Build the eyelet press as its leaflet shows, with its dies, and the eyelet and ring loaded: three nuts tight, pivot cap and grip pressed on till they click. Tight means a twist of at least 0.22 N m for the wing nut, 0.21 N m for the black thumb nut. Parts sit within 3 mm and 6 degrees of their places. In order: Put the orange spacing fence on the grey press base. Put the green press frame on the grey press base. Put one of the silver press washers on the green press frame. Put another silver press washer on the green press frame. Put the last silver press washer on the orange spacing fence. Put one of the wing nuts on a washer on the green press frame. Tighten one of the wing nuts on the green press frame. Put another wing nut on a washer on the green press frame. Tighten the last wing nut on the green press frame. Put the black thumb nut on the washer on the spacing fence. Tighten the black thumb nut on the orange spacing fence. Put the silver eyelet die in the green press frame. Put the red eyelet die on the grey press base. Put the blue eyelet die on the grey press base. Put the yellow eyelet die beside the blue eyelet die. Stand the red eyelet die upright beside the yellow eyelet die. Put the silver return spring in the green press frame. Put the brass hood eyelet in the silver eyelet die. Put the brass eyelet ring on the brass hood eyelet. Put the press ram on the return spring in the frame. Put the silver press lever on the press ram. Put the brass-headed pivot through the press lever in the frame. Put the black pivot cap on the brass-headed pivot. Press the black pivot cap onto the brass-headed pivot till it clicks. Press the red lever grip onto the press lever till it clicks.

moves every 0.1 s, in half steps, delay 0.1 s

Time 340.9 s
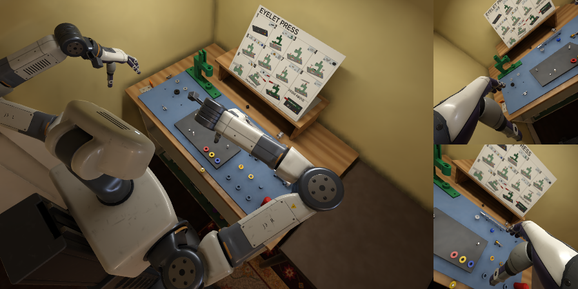C559 R516677366500600500573500568096t515488623i521606624m504606625r487607622l472604602e562631295 L417665416500600500427500432096t515512623i521394624m504394625r487393622l472396602e332637356

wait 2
R496502500500500504500
R490506498500500511500
R485508495501500517500
R480512493501500523500
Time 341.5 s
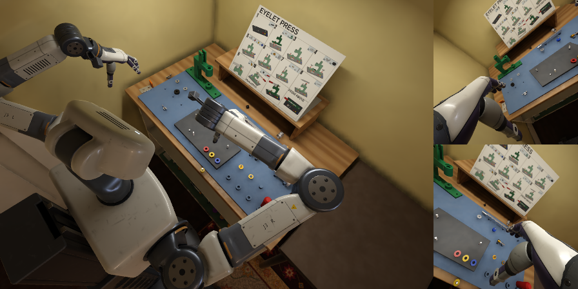C559 R515678366495600500573503568096t515488623i521606624m504606625r487607622l472604602e562632295 L417665416500600500427500432096t515512623i521394624m504394625r487393622l472396602e332637356

R474514489502502530500
R467512488500504537500
R461510486502504545500
R459506485500504552500
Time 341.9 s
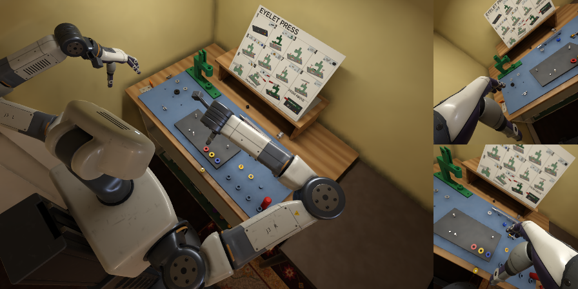C559 R509680364474597501572519567096t515488623i521606624m504606625r487607622l472604602e565638293 L417665416500600500427500432096t515512623i521394624m504394625r487393622l472396602e332637356

R455502480500506556500
R452494479501510563500
R453486476501512569500
R457474475499514574500
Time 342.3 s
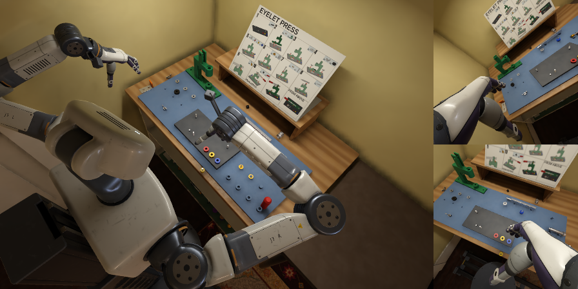C559 R499679361443582503564542564096t515488623i521606624m504606625r487607622l472604602e569649287 L417665416500600500427500432096t515512623i521394624m504394625r487393622l472396602e332637356

R462464473498518577500
R471452473498520581500
R484442472495524585500
R498434470494526587500e498582423
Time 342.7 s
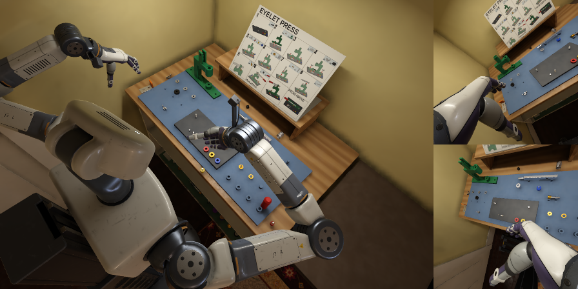C559 R490669355408537512537574556096t515488623i521606624m504606625r487607622l472604602e572663276 L417665416500600500427500432096t515512623i521394624m504394625r487393622l472396602e332637356

R513428469493528590500
R530426468490528593500
R549424468488530594500
R565428468485530593500
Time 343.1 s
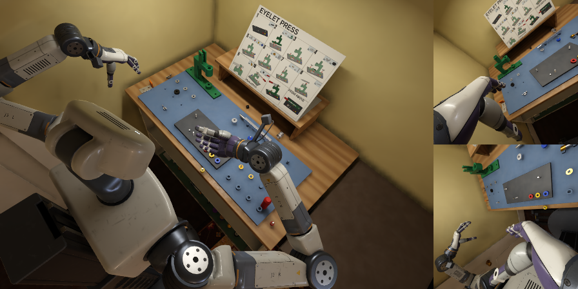C559 R493653350407480530496588547096t515488623i521606624m504606625r487607622l472604602e571678259 L417665416500600500427500432096t515512623i521394624m504394625r487393622l472396602e332637356

R579432466483532594500
R589440464483532592500
R596448461482530595500
R598458460480526596500
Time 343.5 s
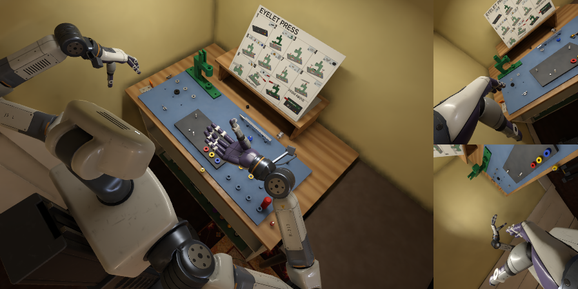C559 R508639345438440551457580542096t515488623i521606624m504606625r487607622l472604602e566686239 L417665416500600500427500432096t515512623i521394624m504394625r487393622l472396602e332637356

R598468460478522596500
R595480462476516597500
R589492464477512599500
R584502467478506601500e457508436
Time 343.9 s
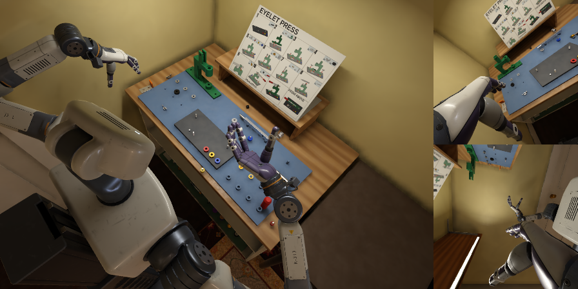C559 R532632337499428570418540540096t515488623i521606624m504606625r487607622l472604602e558689221 L417665416500600500427501432096t515512623i521394624m504394625r487393622l472396602e332637356

R578514469479504600500e460504441
R574524471479504600500e460502447
R573532471479504598500e462500451
R573538471480506596500e464496457
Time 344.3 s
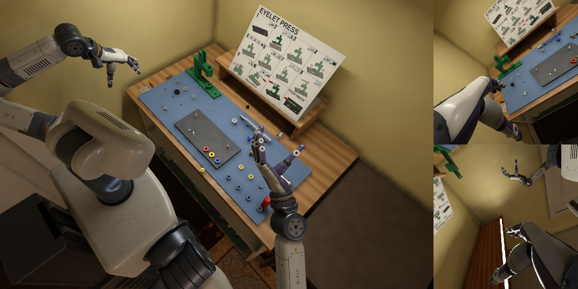C559 R549636332543456579410486541096t515488623i521606624m504606625r487607622l472604602e551689208 L417665416500600500427500432096t515512623i521394624m504394625r487393622l472396602e332637356

R579544471480512591500
R585550466479518589500
R587552459478524586500e472486464
R584554451476526582500e474486470
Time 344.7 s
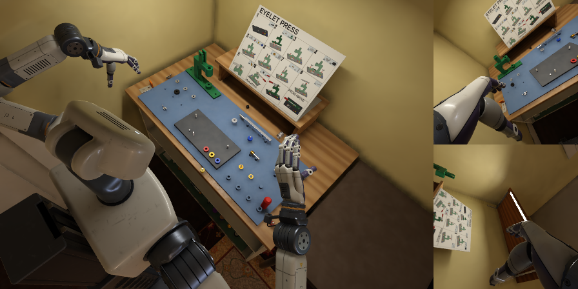C559 R566647326563502578437444553096t515488623i521606624m504606625r487607622l472604602e544686200 L417665416500600500427500432096t515512623i521394624m504394625r487393622l472396602e332637356

R575554446477528575500
R565550442480528570500
R551546441480526565500
R536542441480522561500
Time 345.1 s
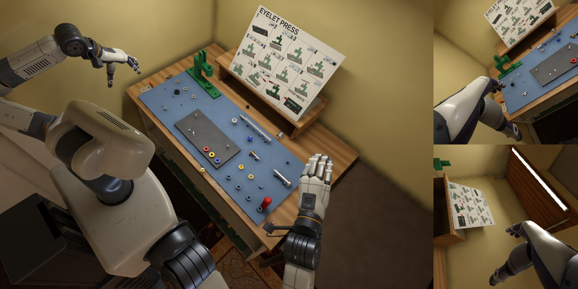C559 R580659315563546562481432571096t515488623i521606624m504606625r487607622l472604602e540684194 L417665416500600500427500432096t515512623i521394624m504394625r487393622l472396602e332637356

R523538442482520555500
R512532447484518550500e487484484
R503528451485516546500e489480485
R496524454484512544500e494474485
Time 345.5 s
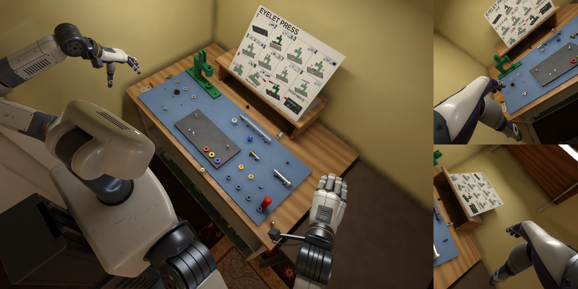C559 R584667303547574547515440579096t515488623i521606624m504606625r487607622l472604602e537681190 L417665416500600500427500432096t515512623i521394624m504394625r487393622l472396602e332637356

R489520459486510539500e493482488
R487514464488508533500e493486488
R484510468488506529500e493488490
R486510471489506526500e497488493
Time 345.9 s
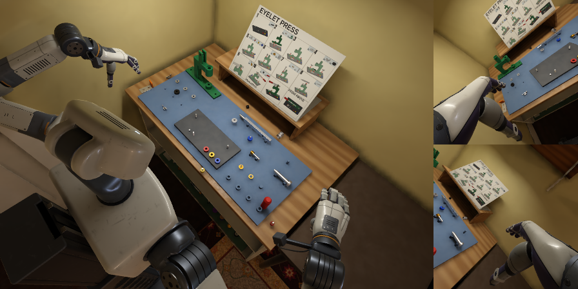C559 R581672295529588537534454582096t515488623i521606624m504606625r487607622l472604602e535677187 L417665416500600500427500432096t515512623i521394624m504394625r487393622l472396602e332637356

R486506478492504521500e497488493
R488504483494504516500e498492494
R490502487496502510500e496494495
R494502492497500508500
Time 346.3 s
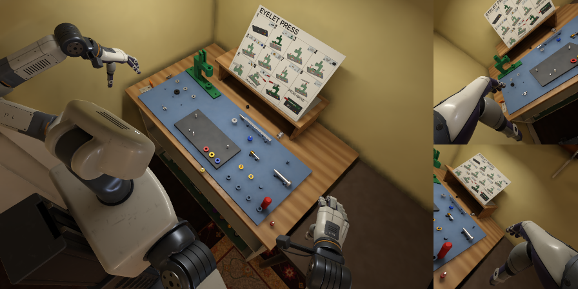C559 R578673290519593532541463583096t515488623i521606624m504606625r487607622l472604602e534675186 L417665416500600500427500432096t515512623i521394624m504394625r487393622l472396602e332637356

hold
hold
R500500500
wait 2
R500498500 L500498500
R500490500e500490500 L500490500e500492500
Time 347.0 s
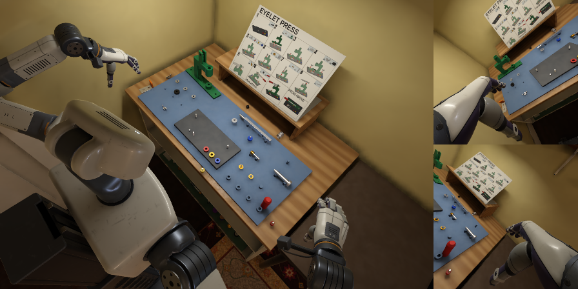C559 R577673289516594531543466584096t515488623i521606624m504606625r487607622l472604602e534675186 L417665416500600500427500432096t515512623i521394624m504394625r487393622l472396602e332637356

R500480500e500478500 L500480500e500480500
R500468500e500466500 L500466500e500466500
R500458500e503460501 L500458500e500460500
R500448500e505454502 L500448500e502458504
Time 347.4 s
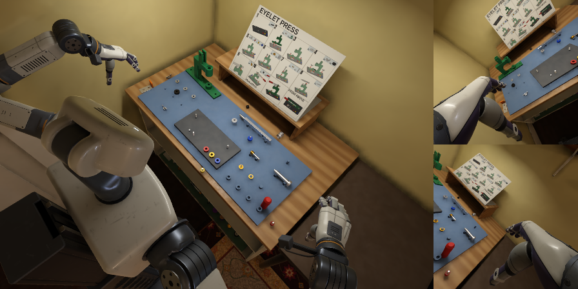C559 R577670289516594531543466584096t515488623i521606624m504606625r487607622l472604602e534671186 L417661416500600500427500432096t515512623i521394624m504394625r487393622l472396602e332633356

R500448500e505454502 L500448500e502456504
R500454500e503456501 L500454500e501458502
R500458500e500458500 L500460500e500458500
R500458500e500458500 L500458500e500458500
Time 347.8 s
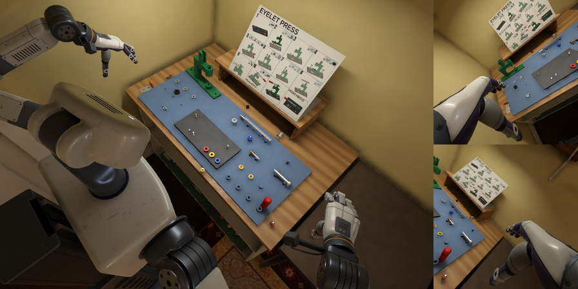C559 R577661289516594531543466584096t515488623i521606624m504606625r487607622l472604602e535662186 L417653416500600500427500432096t515512623i521394624m504394625r487393622l472396602e332625357

R500460500e500458500 L500458500e500458500
R500462500e500460500 L500460500e500460500
R500462500e500462500 L500462500e500462500
R500460500e501460502 L500460500e500462500
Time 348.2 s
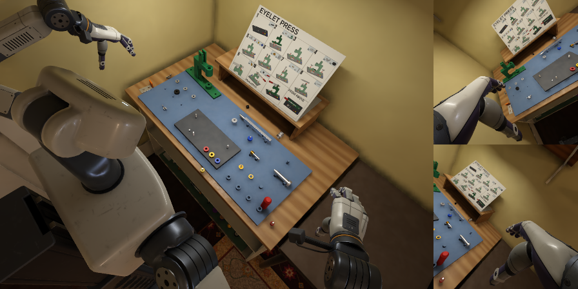C559 R577653289516594531543466584096t515488623i521606624m504606625r487607622l472604602e535654186 L417644416500600500427500432096t515512623i521394624m504394625r487393622l472396602e332617357

R500464500e498462501 L500464500e500462500
R500458500e500458500 L500460500e500458500
R500458500e500460500 L500460500e500458500
R500456500e501456502 L500456500e500456500
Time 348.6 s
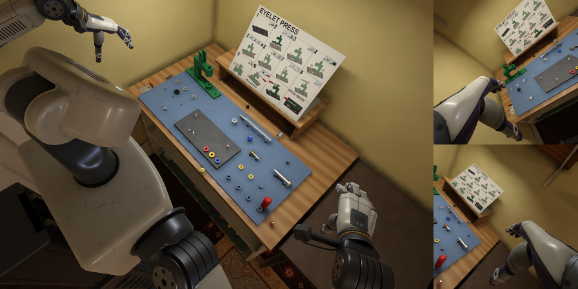C559 R577644289516594531543466584096t515488623i521606624m504606625r487607622l472604602e535646186 L417636416500600500427500432096t515512623i521394624m504394625r487393622l472396602e332609357

R500456500e500456500 L500456500e500454500
R500456500e500456500 L500456500e500456500
R498458501e500458500 L500458500e500458500
R500458500e500456500 L500456500e500458500
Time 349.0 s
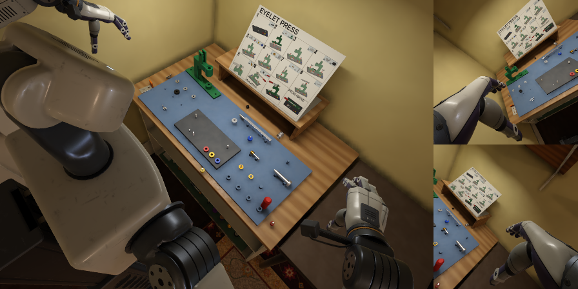C559 R577635289516594531543466584096t515488623i521606624m504606625r487607622l472604602e535637186 L417627416500600500427500432096t515512623i521394624m504394625r487393622l472396602e332600357

R500458500e500458500 L500458500e500458500
R500458500e500458500 L500460500e500458500
R500458500e500458500 L500460500e500458500
R500462500e497458499 L500462500e499458498
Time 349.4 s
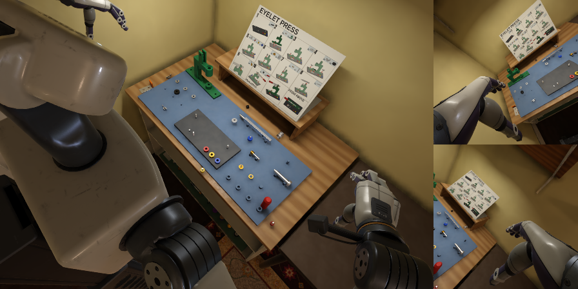C559 R577627289516594531543466584096t515488623i521606624m504606625r487607622l472604602e535629186 L417619416500600500427500432096t515512623i521394624m504394625r487393622l472396602e332592357

R500472500e493464499 L500472500e498458496
R500484500e495476498 L500482500e498472496
L500494500
hold
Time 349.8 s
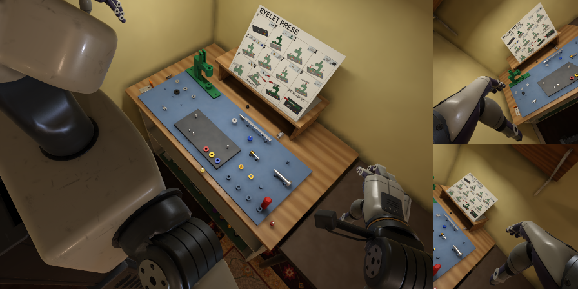C559 R577621289516594531543466584096t515488623i521606624m504606625r487607622l472604602e534622186 L417613416500600500427500432096t515512623i521394624m504394625r487393622l472396602e332584356

hold
hold
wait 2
Lr500501500
Li501500500m501500500r500518501l500505503
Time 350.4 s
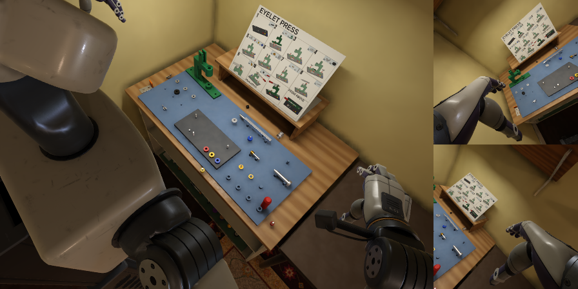C559 R577621289516594531543466584096t515488623i521606624m504606625r487607622l472604602e534622186 L417613416500600500427500432096t515512623i521394624m504394625r487393622l472396602e332584356

Li502500500r501547490l503533506
Lm502500500r502563461l507560489
Li502500500r502545449l507558460
Lr501518457l502530454
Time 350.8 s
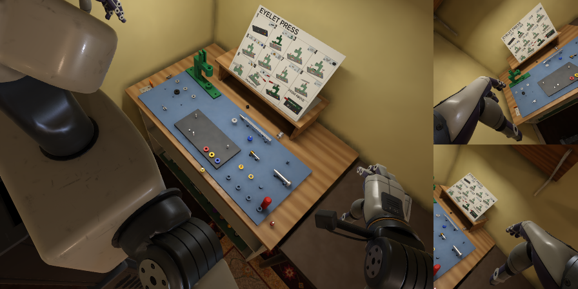C559 R577621289516594531543466584096t515488623i521606624m504606625r487607622l472604602e534622186 L417613416500600500427500432096t515512623i523395624m505394625r488441610l476430608e332584356

Lr501502480l501506472
Ll501499491
L501502502t500496501i500506501m500505500r500500498l501500495
L500518511t500488501i500515501m500512500
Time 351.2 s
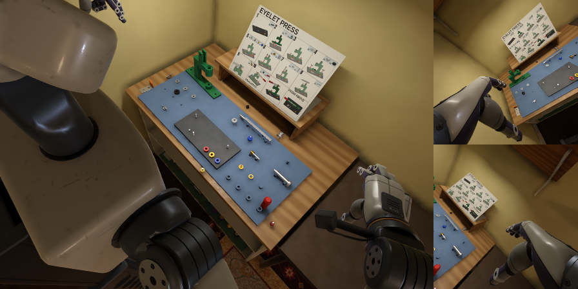C559 R577621289516594531543466584096t515488623i521606624m504606625r487607622l472604602e534622186 L417613416500600500427500432096t515512623i524395624m506394625r490460568l478461564e332584356

L501538523t500489501i500514501m500512500r500500499
L501566543500502500500t500487500i500511500m500512500
L503586558500504500500t500488500i500511500m500512500
L505602568t500487500i500511500m500512500
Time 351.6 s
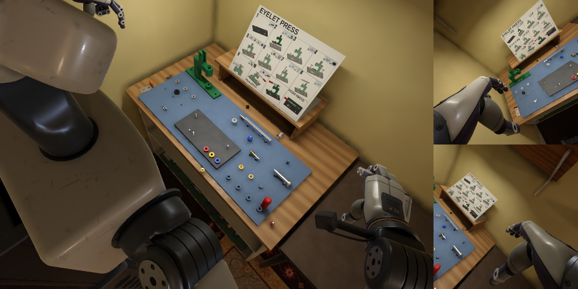C559 R577621289516594531543466584096t515488623i521606624m504606625r487607622l472604602e534622186 L418618419500600500427500432079t515501624i524409626m506405625r490460566l479461560e332584358

L504608570500504500500t500487500i500511500m500512500
L504612570502504499500t500489500i500512500m500512500
L504612570502504499500t500490500i500512500m500512500
L504612570503504501500t500491500i500506500m500510500
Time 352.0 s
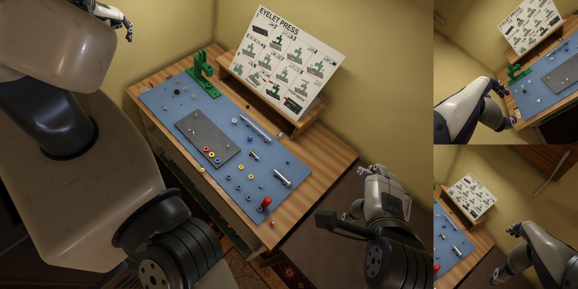C559 R577621289516594531543466584096t515488623i521606624m504606625r487607622l472604602e534622186 L418640434500600499424500435046t515484624i524424626m506422625r490460566l479461559e335585368

L502614571501506502500t500492500i500504500m500505500
L503614573t500497500m500503500
L504614570502504499500t500501500m500501500
L506614569502506499500t500495499i499504499m500504499r500500499
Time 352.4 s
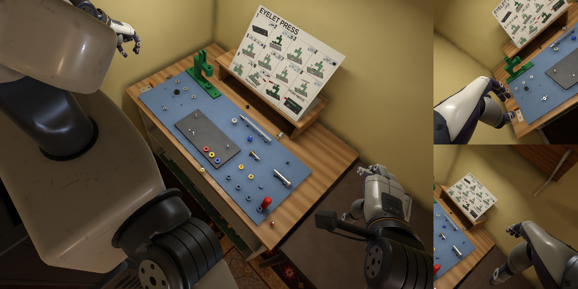C559 R577621289516594531543466584096t515488623i521606624m504606625r487607622l472604602e534622186 L419663447500600499422499437028t515475624i524432626m506431625r490460566l479461559e341589381

L503614568502506499500t500498500i500501500m500501500r500500499
L503612568502504499500r500500501
L502614566502504499500i500498500r500500501
L504614566501504502500i500499500
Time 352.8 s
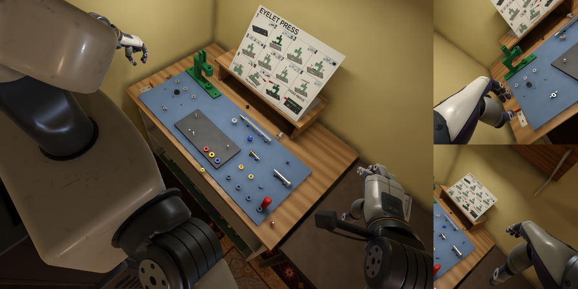C559 R577621289516594531543466584096t515488623i521606624m504606625r487607622l472604602e534622186 L420685461500600499420500440025t515473624i524434626m506433625r490460566l479461559e351597395

L503614564503504501500
L504610559503504501500
L503606553
L503592538502502499500
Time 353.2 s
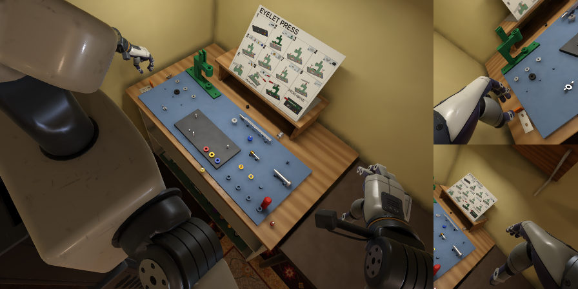C559 R577621289516594531543466584096t515488623i521606624m504606625r487607622l472604602e534622186 L420705472500600500418500443026t515474624i524433626m506433625r490460566l479461559e366608408

L500574522
L499544509
hold
hold
